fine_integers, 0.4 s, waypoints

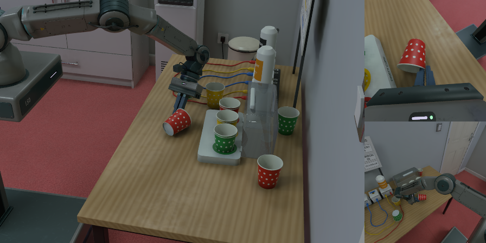R 623 128 40, -22 -57 -79, -91 40 -3, 4. Base. Camera 857 -1207 856, -13 84 -53, 99 17 2
62283,12774,3959,13865,-21554,5107,412,0,0,0

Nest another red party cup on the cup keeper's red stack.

65031,14019,12242,14239,-25956,3107,1,0,-1,0
